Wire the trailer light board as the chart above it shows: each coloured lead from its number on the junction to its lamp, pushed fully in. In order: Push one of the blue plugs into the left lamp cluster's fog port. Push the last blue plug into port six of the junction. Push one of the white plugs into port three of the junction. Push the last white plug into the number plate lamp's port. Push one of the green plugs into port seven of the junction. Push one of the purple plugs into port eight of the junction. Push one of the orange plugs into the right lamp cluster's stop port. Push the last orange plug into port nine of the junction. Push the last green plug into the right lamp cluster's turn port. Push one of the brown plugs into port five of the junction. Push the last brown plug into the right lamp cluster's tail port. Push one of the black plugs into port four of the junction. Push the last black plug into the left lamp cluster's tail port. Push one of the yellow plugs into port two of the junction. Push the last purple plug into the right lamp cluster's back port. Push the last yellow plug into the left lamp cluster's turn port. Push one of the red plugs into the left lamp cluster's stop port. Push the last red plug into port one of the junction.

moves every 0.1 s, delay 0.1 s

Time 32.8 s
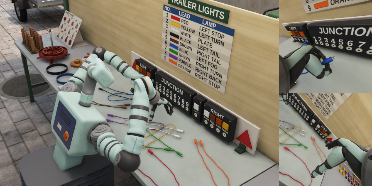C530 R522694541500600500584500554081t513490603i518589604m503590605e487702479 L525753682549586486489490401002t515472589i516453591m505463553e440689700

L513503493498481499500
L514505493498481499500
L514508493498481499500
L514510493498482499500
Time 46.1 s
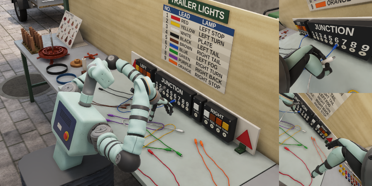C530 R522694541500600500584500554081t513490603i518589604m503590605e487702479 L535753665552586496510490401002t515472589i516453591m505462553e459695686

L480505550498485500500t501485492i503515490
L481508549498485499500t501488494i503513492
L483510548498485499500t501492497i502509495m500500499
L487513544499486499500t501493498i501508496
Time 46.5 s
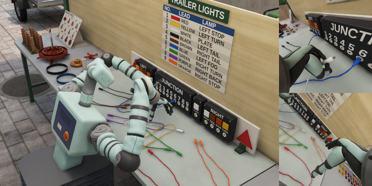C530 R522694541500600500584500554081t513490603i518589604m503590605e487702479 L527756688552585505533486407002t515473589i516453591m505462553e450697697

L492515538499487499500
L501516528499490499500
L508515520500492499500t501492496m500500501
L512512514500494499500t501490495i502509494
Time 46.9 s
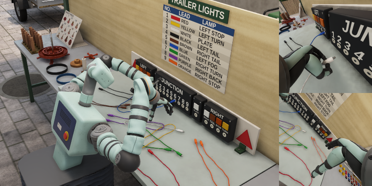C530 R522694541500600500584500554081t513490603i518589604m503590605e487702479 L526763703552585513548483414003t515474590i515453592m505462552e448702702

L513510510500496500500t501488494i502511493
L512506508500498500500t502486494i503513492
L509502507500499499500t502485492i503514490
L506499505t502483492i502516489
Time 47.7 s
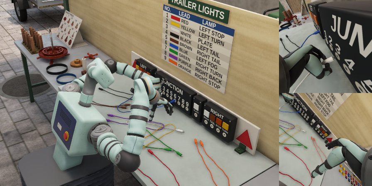C530 R522694541500600500584500554081t513490603i518589604m503590605e487702479 L534768709551584516553483417002t515473590i516453591m505462552e454708699

Lt501493497
hold
hold
hold
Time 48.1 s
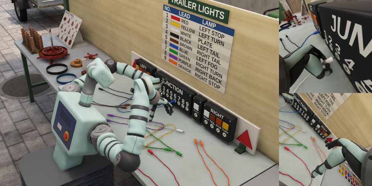C530 R522694541500600500584500554081t513490603i518589604m503590605e487702479 L534768709551584516553483417003t515474590i515453592m505462552e454708699

L500499501
L501499503
L501500503
L502499503
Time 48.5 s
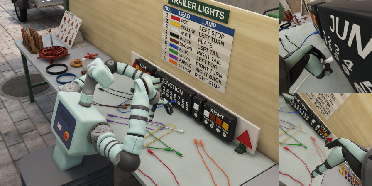C530 R522694541500600500584500554081t513490603i518589604m503590605e487702479 L535768710551584516553483417003t515474590i515453592m505462552e455709699

L503498503
L502497502
L501496501t501491496i502509494m500500501
L500496501t501489495i502510493
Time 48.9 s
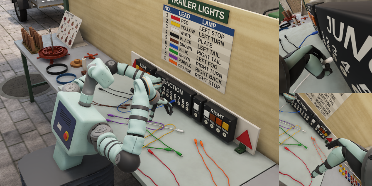C530 R522694541500600500584500554081t513490603i518589604m503590605e487702479 L536768711551584516553483417003t515473590i515453592m505462552e455709698

Lt502487494i503512492
Lt502486493i503514491
Lt502484492i502515489
Lt503483491i504516489
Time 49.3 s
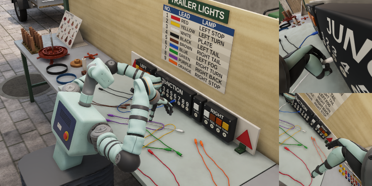C530 R522694541500600500584500554081t513490603i518589604m503590605e487702479 L536768711551584516553483417003t515473590i516454591m505462553e455709698

hold
hold
L500497500
hold
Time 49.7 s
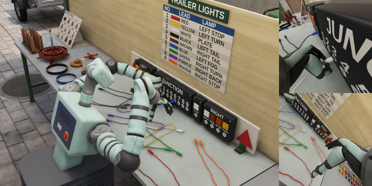C530 R522694541500600500584500554081t513490603i518589604m503590605e487702479 L536767711551584516553483417002t515472589i516453591m505462553e456709698

L501496501
L502496502
L503497503
L505498503
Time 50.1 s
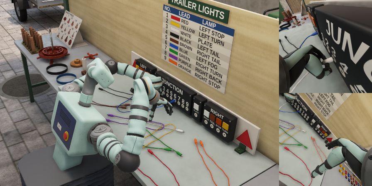C530 R522694541500600500584500554081t513490603i518589604m503590605e487702479 L536767711551584516553483417002t515472589i516453591m505462553e456709697

L505499503
L505499504
hold
L503498502
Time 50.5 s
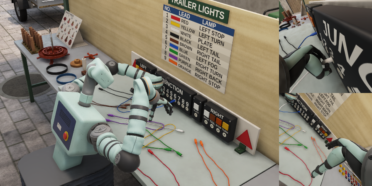C530 R522694541500600500584500554081t513490603i518589604m503590605e487702479 L538767712551584516554483417002t514472589i516453591m505462553e457710697

L501498501
L499497500
L499497499
L498497499
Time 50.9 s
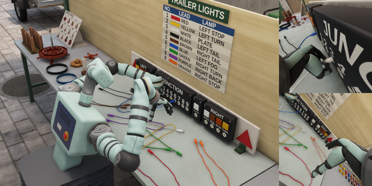C530 R522694541500600500584500554081t513490603i518589604m503590605e487702479 L537767711551584516553483417002t515472589i516453591m505462553e457710697

hold
hold
hold
Ri499500500m500494500
Ri497500500m500472495
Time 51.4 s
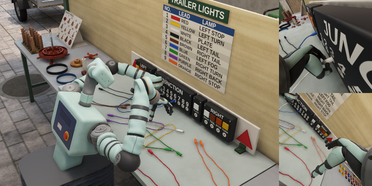C530 R522694541500600500584500554081t513490603i518589604m503589605e487702479 L537767711551584516553483417002t516472590i516453591m505462553e456709697

Ri496500500m501453477
Ri496500500m502456463
Rm502474466
hold
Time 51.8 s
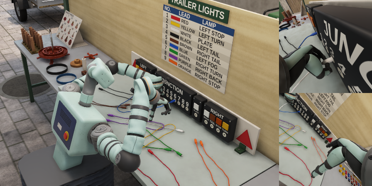C530 R522694541500600500584500554063t513490603i514589604m505541578e487702479 L537767711551584516553483417002t516472590i516453591m505462553e456709697

Rm500498493
Rm500499495
Rm500500496 L498498500
hold
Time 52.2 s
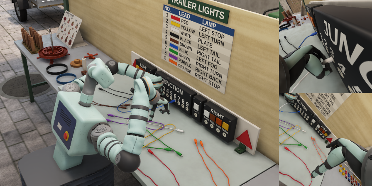C530 R522694541500600500584500554060t513489603i513588604m505536564e487702479 L537767711551584516553483417002t516472590i516453591m505462553e456709697

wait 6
Lt502484492
Lt501492496i502508495
Lt500501500i500501500
Li500499500
Lt500501500i499499500
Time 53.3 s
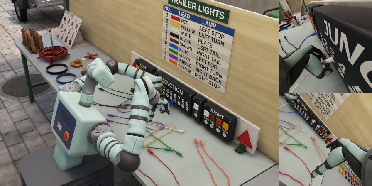C530 R522694541500600500584500554060t513489603i513588604m505537563e487702479 L537767711551584516553483417003t516473590i517453592m505462553e456709697

Lt500502499i500499499
Lt500503499i500498499
Lt499507500i499491499m500501504
Lt498505501i498491500m500502506
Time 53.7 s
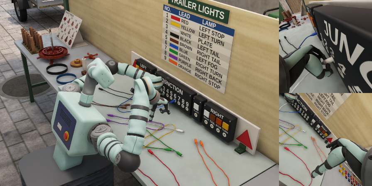C530 R522694541500600500584500554060t513489603i513588604m505537563e487702479 L537767711551584516553483417008t516476589i516450591m505462553e456709697

Lt499501501i499494500m500502506
Li499499500m500500505
L499496500t500498500i500501500m500500502
L499492500m500500503
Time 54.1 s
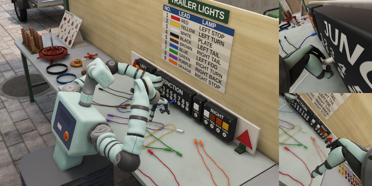C530 R522694541500600500584500554060t513489603i513588604m505537563e487702479 L537767711551584516553483417013t514479590i514443591m505464559e456709697

L494483499m500499503
L485471497499501500500m500499502
L473466497498502501500
L461468501497503502500
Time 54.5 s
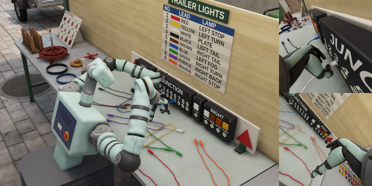C530 R522694541500600500584500554060t513489603i513588604m505537563e487702479 L535760711552584515553482417012t515478590i514443591m505464562e453704698

L454472505496505502500
L450476508496505502500
L450478509496505503500
L450478509496505503500
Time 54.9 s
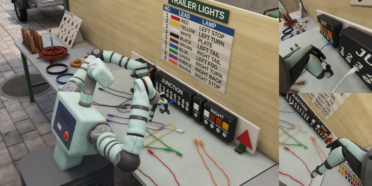C530 R522694541500600500584500554060t513489603i513588604m505537563e487702479 L513746712550586507547479414012t515478590i514443591m505463562e434694707

L449478509496505503500
L449478509496504503500
L450478509496504503500
L453479508497505503500
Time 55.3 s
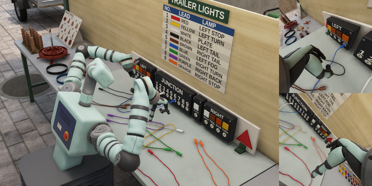C530 R522694541500600500584500554060t513489603i513588604m505537563e487702479 L491737716547588498541476412012t515478590i514443591m505463562e411690713

L462483506497504503500
L474489505498502502500
L486494503499501502500
L494497501
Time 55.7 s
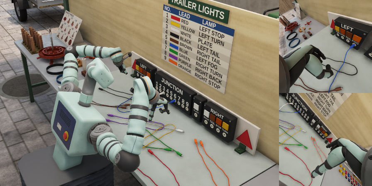C530 R522694541500600500584500554060t513489603i513588604m505537563e487702479 L477732719545589493537474411012t515478590i514443591m505463562e394692714

hold
hold
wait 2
R500499499
R501500499
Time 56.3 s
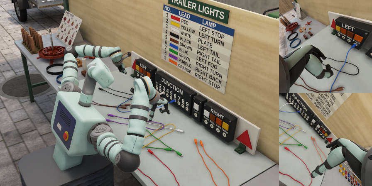C530 R522694541500600500584500554060t513489603i513588604m505537563e487702479 L476731719544590492538474411012t515478590i514443591m505463562e393692714

R502501499500500499500
R504502499
R505502498500500498500
R506503498499499498500e506506501
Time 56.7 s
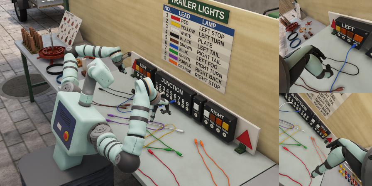C530 R524695541501600500584500554060t513489603i513588604m505537563e487703479 L476731719544590492538474411012t515478590i514443591m505463562e393692714

R508504498499499498500e508507501
R510506498499499498500e507507501
R511507498499499497500e506508501
R512507499499499496500e507509501
